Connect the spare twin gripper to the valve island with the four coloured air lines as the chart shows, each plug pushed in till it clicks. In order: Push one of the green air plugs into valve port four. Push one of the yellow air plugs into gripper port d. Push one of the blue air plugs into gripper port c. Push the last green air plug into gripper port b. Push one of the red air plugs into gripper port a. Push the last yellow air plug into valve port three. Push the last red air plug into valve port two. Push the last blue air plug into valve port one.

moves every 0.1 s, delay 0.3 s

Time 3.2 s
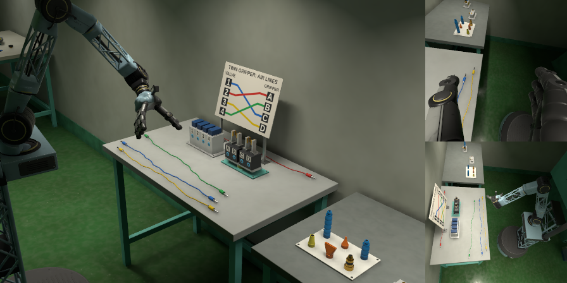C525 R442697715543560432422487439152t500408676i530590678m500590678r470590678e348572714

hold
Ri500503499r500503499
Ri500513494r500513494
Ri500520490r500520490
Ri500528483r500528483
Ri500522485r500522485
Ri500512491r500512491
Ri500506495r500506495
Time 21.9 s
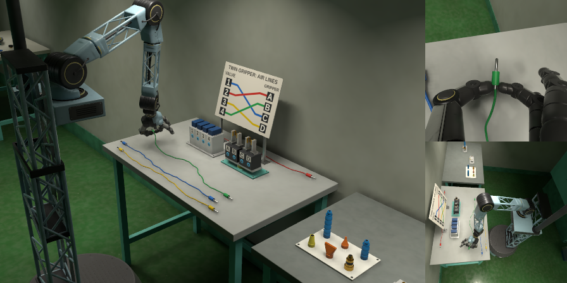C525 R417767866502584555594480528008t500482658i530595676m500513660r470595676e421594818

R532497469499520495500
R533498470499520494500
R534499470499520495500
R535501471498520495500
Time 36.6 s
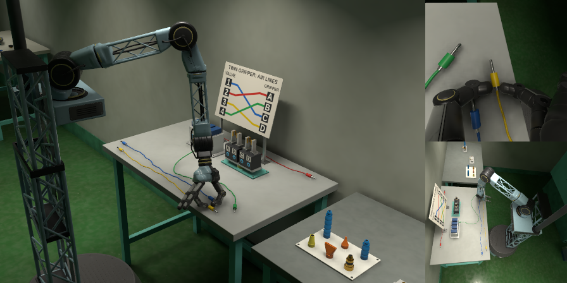C525 R494780694511586450410487458011t500481658i530625657m500516660r470625657e466607743

Rt500509493i500493506m500483489r500493506
Rt500511493i500493506m500483489r500493506
Rt500512493i500492506m500482489r500492506
Ri500492506r500492506
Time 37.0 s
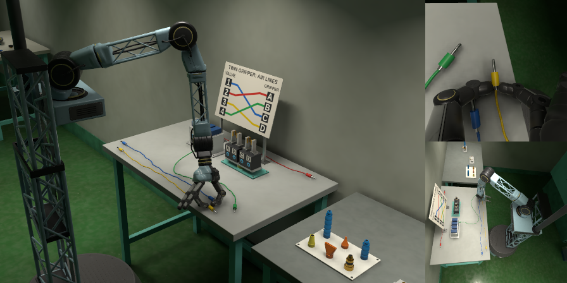C525 R494780694511586450410487458009t500482658i530624658m500514660r470624658e466607743

Ri500492506r500492506
Ri500492505r500492505
Ri500492505m500482490r500492505
R500497500500499500500
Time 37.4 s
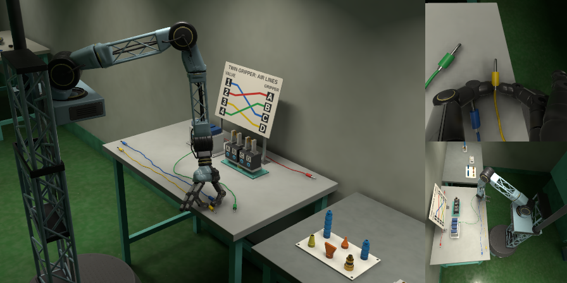C525 R494780694511586450410487458008t500482658i530614666m500513660r470614666e466607743

R501494502499498500500i500493504r500493504
R502489505499496500500
R504485509499493500500
R507481514499488501500i500497501r500497501
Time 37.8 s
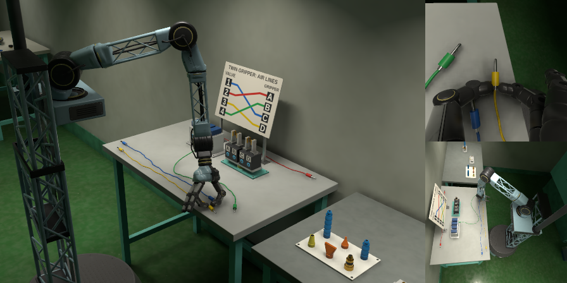C525 R494780694511586450410487458008t500482658i530605672m500513660r470605672e466607743

R509480519499485501500
R511482522498482501500i500498501r500498501
R512485524498481501500i500497501r500496501
R512489525498480501500
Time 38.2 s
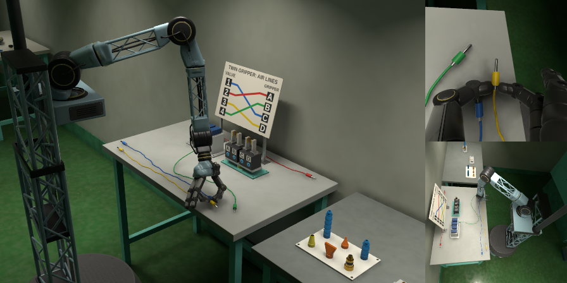C525 R496774697516585450415486449008t500482658i530599675m500513660r470599675e464602747

R512491525498480500500
R512494524499480500500
R513495524499480500500
R513497524499480500500
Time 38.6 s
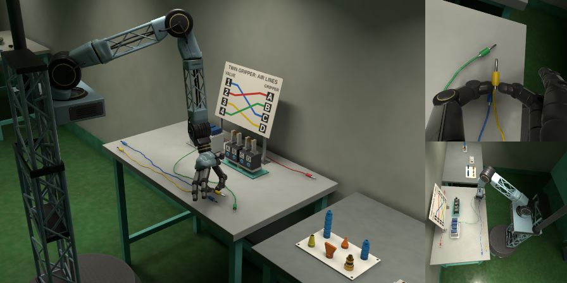C525 R501768707528584454432483429008t500482658i530596676m500513660r470595676e461596752

R512498525499480500500
R512499525499480500500
R512499525499480500500
R513499525500479499500
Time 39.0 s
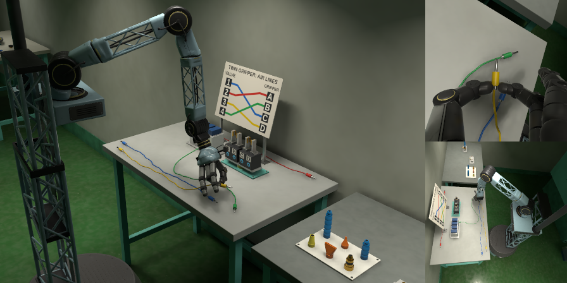C525 R507765717540583462455481413008t500482658i530595676m500513660r470594676e460594752

R512499525500479499500
R512499523500480500500
R513500525500480500500
R513500525500480500500
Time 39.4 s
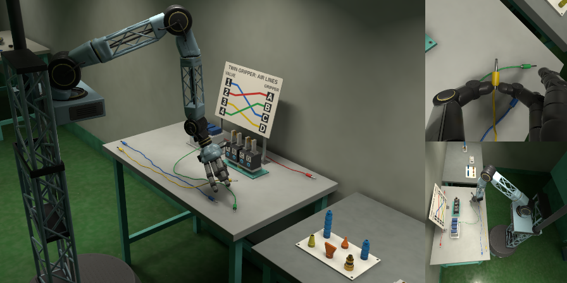C525 R512765728549583473482479404008t500482658i530595676m500513660r470594676e460593750

R512500524500480500500
R513500524500480500500
R513500524499480500500
R513500524499480501500
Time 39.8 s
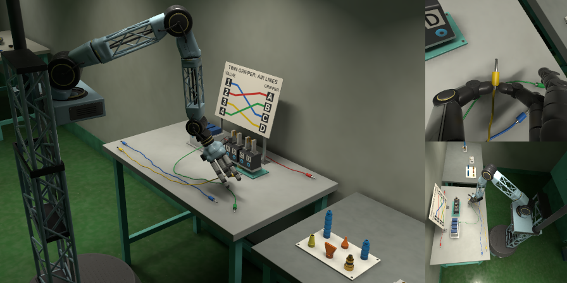C525 R518765739555583487510478403008t500482658i530595676m500513660r470594676e461593746

R512500524499480501500
R511500520500483501500
R508500517500487501500
R506500511500491501500
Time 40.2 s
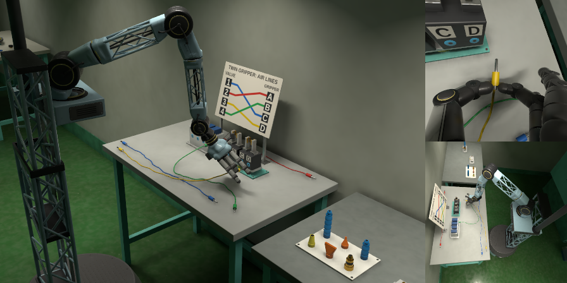C525 R523765749556583501537476410008t500482658i530595676m500513660r470594676e462594742

R503500508500494500500
R502500503500497500500
hold
hold
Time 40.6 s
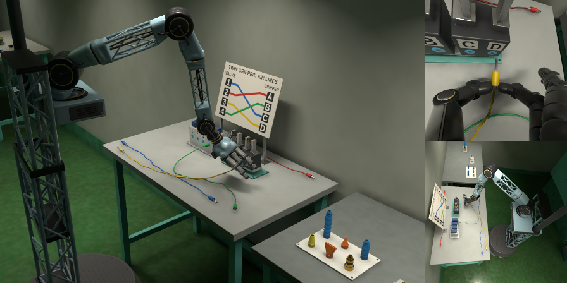C525 R527765757553584511555476420008t500482658i530595676m500513660r470594676e463595739

R500500500501500500500
hold
hold
hold
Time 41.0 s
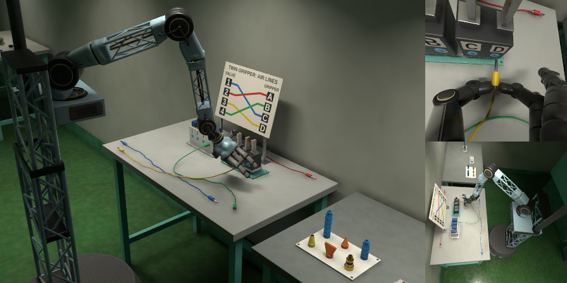C525 R527765757553584512557476421008t500482658i530595676m500513660r470594676e463595738

Rt500515491m500480488r500501500
R500500500500498500500t500517489m500476485
R501502501499497500500t500517488m500475484
R503503501499496501500t500518488i500499500m500474483
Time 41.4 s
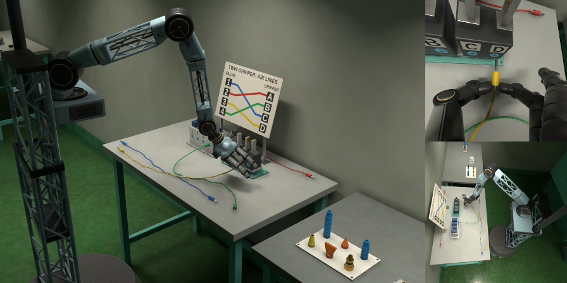C525 R527765757553584513557476421008t500482658i530595676m500513660r470594676e463595737

R503504502500496501500
R504502502500496500500
R504501503
R505500505500499500500
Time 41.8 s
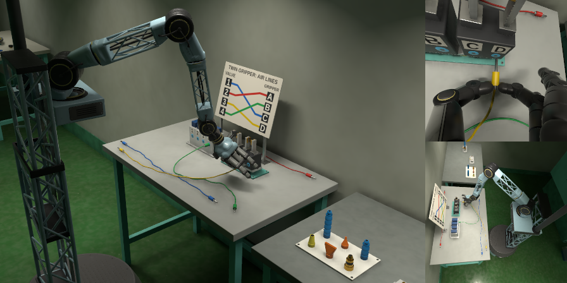C525 R528766758552584514560476424008t500482659i530595676m500513660r470595676e463596736

R505500505
R505500503
R504500503
R503500504
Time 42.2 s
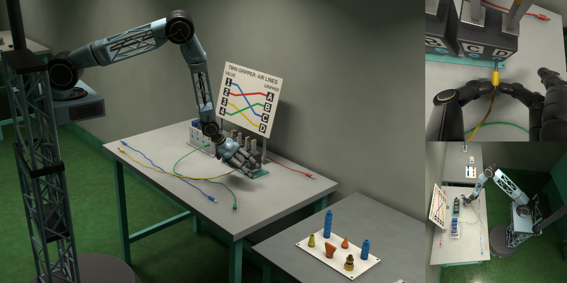C525 R529767759552584516562476426008t500482659i530594676m500513660r470595676e464597735

R503500503
hold
hold
R504499504
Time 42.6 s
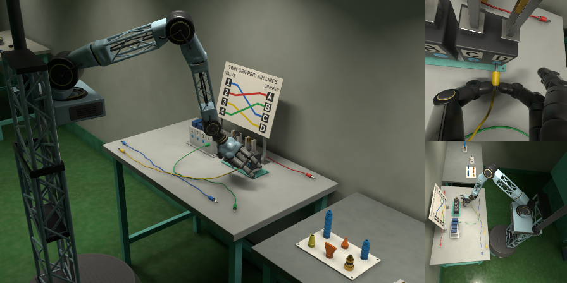C525 R531767760551584516562476426008t500482659i530594676m500513660r470595676e464598735

R507499506
R509499508
R508500507
R510499509
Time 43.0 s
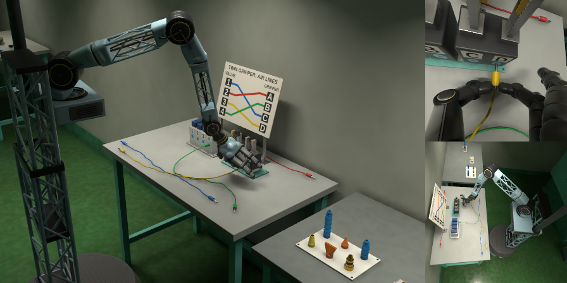C525 R532767761551584516562476426008t500482659i530594676m500513660r470595676e464598736

R512500510
R511500510
R508500507
R507500505
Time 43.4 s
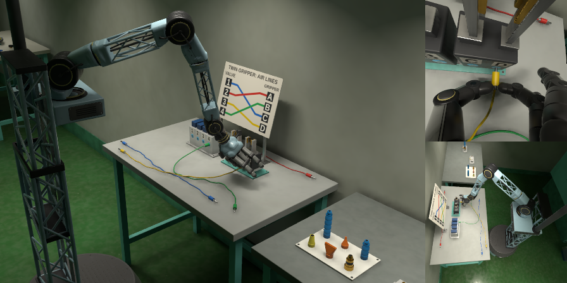C525 R534766762551585516563476426008t500482659i530594676m500513660r470595676e464598737

R506500505
hold
hold
R502500502
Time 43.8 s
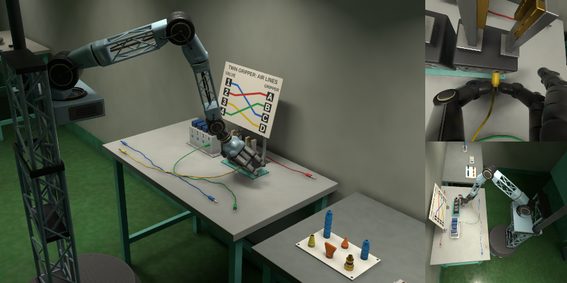C525 R535767764551585516563476426008t500482659i530594676m500513660r470595676e464599738

R499500499
R498500498
R498500499
hold
hold
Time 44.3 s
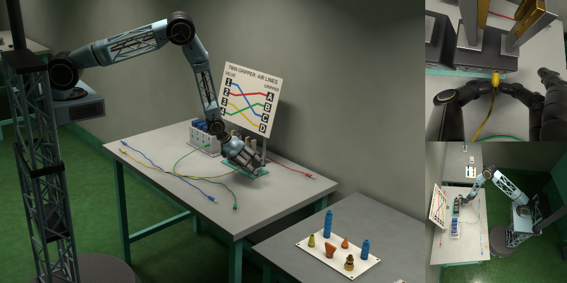C525 R535766764552584516563476426008t500482659i530594676m500513660r470595676e464599738

Rt500510494m500486493
R499500500t500499500m500499500
Rm500501500
Rt500499500
Rt500498500m500502500
Ri500502499m500502500r500502499
Rt500495500i500504498m500505500r500504498
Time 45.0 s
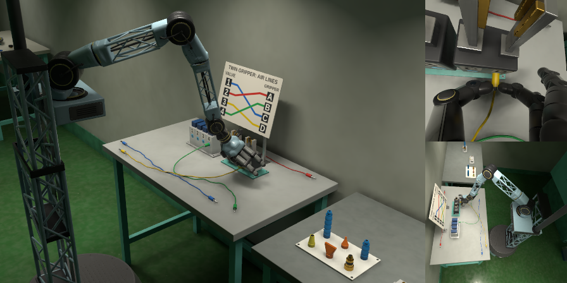C525 R535766764551584516562476426009t500482659i530594676m500514661r470595676e464599738

Rt500497500i500517491r500515492
Rt500499499i500520489r500520488
Ri500516490m500501499r500519488
R498498499t500497499i500515490m500503499r500514490
R496495498t500494500i500510492m500507500r500510493
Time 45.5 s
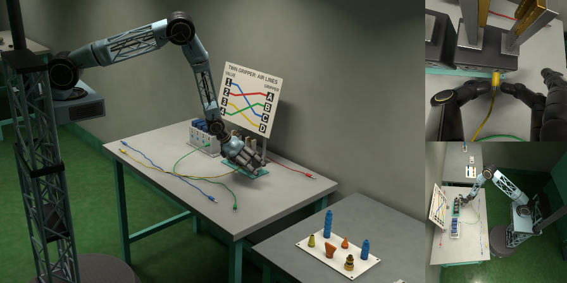C525 R535767764551584516562476426017t500478659i530604671m500518661r470604672e464599738

R493491496500501500500t500493500i500508494m500507500r500506495
R490489493500503500500i500504497
R486489490501506500500r500501499
R484490486501510499500m500501500r500503497e494487508
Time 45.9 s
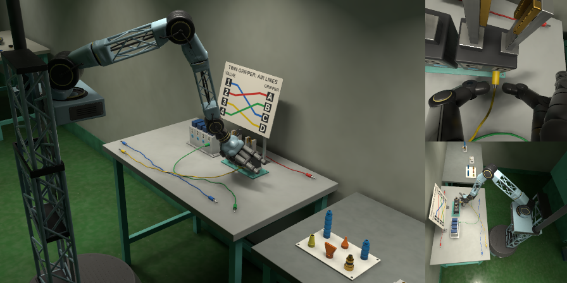C525 R534765763551584516562476426025t500475658i530621660m500523660r470623659e464598738

R483494483501514499500e494489514
R483497482502517499500e495492517
R483499481502519499500e496495518
R484500479501520499500r500504496e496497519
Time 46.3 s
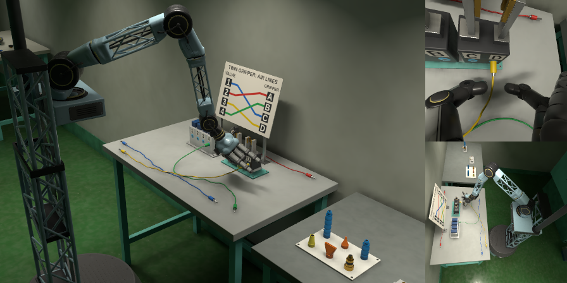C525 R528761758554584511554477419031t500471657i530625657m500526660r470622659e462592738

R484501481501520500500
R484501481500520500500
R485501480500520500500
R484502481500520500500
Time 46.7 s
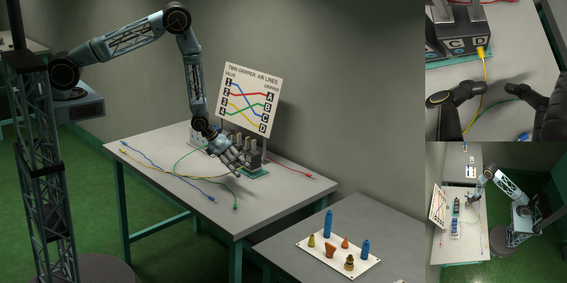C525 R521761750556583499530479407032t500471658i530624657m500526660r470622659e460590744

R484503480500521500500
R484503481500520500500
R485504481501520501500
R485504481501520501500
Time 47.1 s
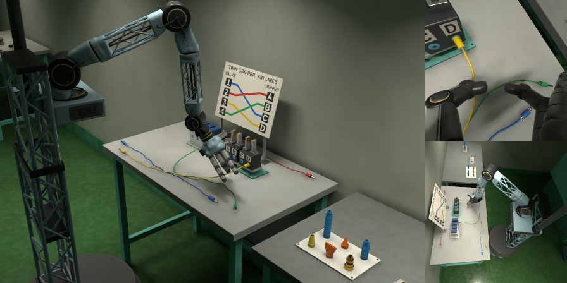C525 R515761742554583485503480402032t500471658i530624657m500526660r470622659e459589750

R485505481501520501500
R484506481500520501500
R484506481500520500500
R485507481501520500500
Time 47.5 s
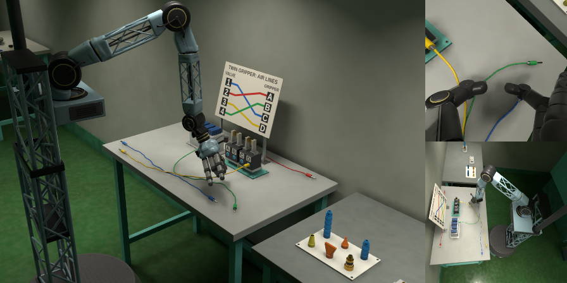C525 R508763733547584472475483405032t500471658i530624657m500526660r470622659e458590755

R485509480501520500500
R485510480501520500500
R485512482501520500500
R485514482502519500500
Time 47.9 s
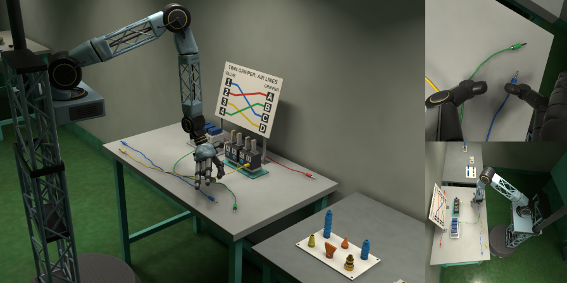C525 R502766725537585462449484415032t500471658i530624657m500526660r470622659e458592759

R487514484502517500500
R489512486501514500500
R492509490501510500500
R495506494500506500500
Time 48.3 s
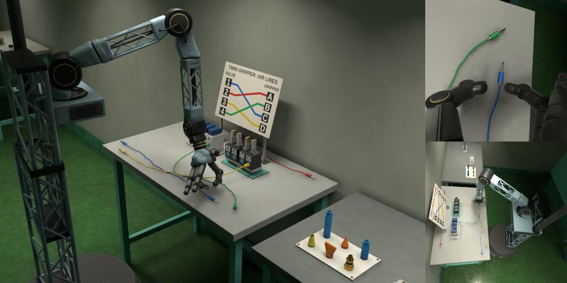C525 R495771717526585455427487433032t500471658i530624657m500526660r470622659e460597759

R498503497500503500500
R499501499
hold
hold
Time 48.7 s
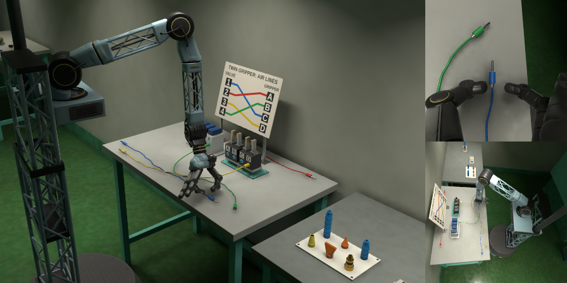C525 R492774714520586453419488442032t500471658i530624657m500526660r470622659e462601758

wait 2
Rt500504500m500497500r500503498
R500501500500499500500t500502499m500498499
R501503500500498500500t500505498i500498502m500492497r500499500
R502505501500497500500t500502500i500500499m500498500r500501499
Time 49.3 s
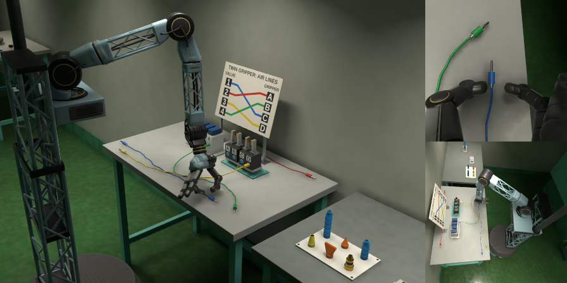C525 R492775714520586453419488443032t500471658i530624657m500526660r470622659e462601757

R503505501500497499500t500501500i500500499m500497500
R503505501t500505498i500498502m500492497r500496504
R502505501500498500500t500501501i500504497m500501501r500501500
R502505501t500502500i500504497m500497500r500499501
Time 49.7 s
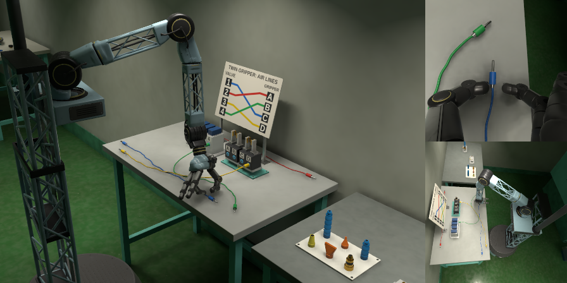C525 R493776714522586454421488440023t500475657i530622659m500521659r470623658e462602757

R501505500t500499502i500505496m500505503r500502498
R501505500t500499501r500502498
R500505500
R500506500
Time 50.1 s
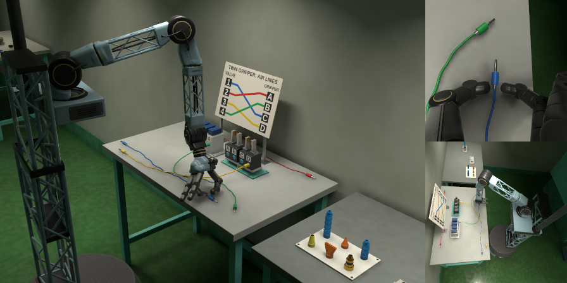C525 R494778714523586454422488438019t500477657i530623659m500519659r470622659e463604757

R499506500i500502498
R500506500
R500500500
R499499500
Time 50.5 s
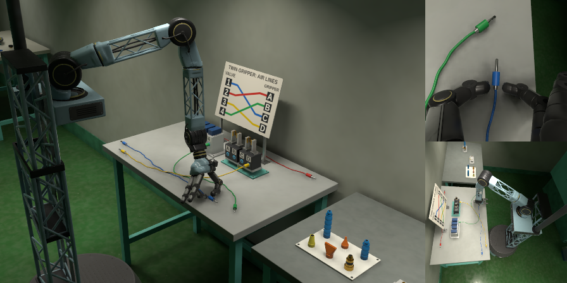C525 R494780714523586454422488439022t500476658i530623659m500522660r470622659e463606757

hold
hold
hold
hold
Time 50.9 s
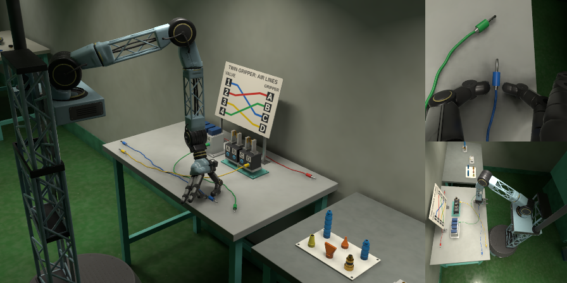C525 R494780714523586454422488439023t500476658i530623659m500522660r470622659e464607757

hold
Rt500501501i500502498m500498500
Rt500505500m500495500
Rm500495500
Rm500495500
R500499500t500503500m500495500
Rt500503500m500495500
Rt500503500m500495500
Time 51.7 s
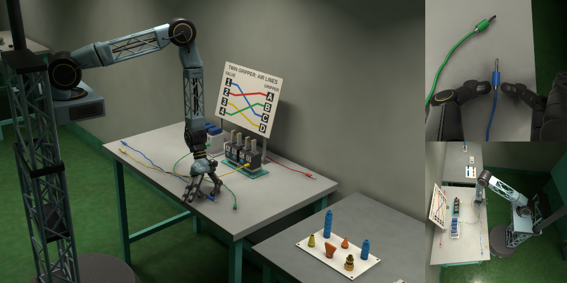C525 R494780714523586454422488438016t500479658i530622659m500518660r470622659e464607757

Rt500504500m500495500
Rt500502498i500502498m500496497r500502498
Rt500506496i500499501m500489493r500499501
Rt500510493i500495504m500482488r500495504
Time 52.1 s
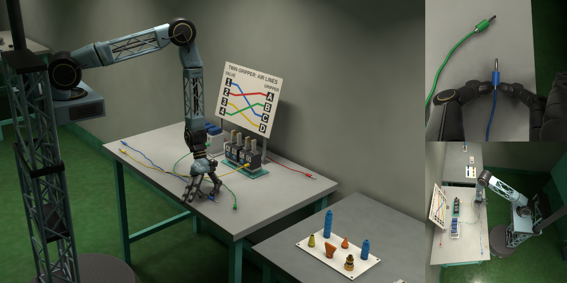C525 R494780714523586454422488438009t500482658i530622660m500514661r470622659e463606757

Rt500511493i500492506m500481488r500492506
Rt500513493i500491507m500480488r500491507
Ri500492506r500492506
Ri500492505r500492505
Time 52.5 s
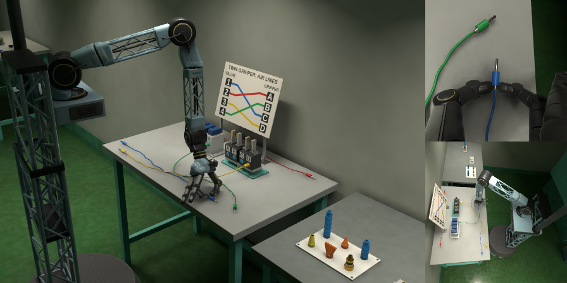C525 R494780714523586454422488438008t500482658i530620661m500513660r470620661e463606757

Ri500496503r500494504
Ri500497502r500495503
Ri500496502r500494503
R500498500500499500500i500499501r500496502
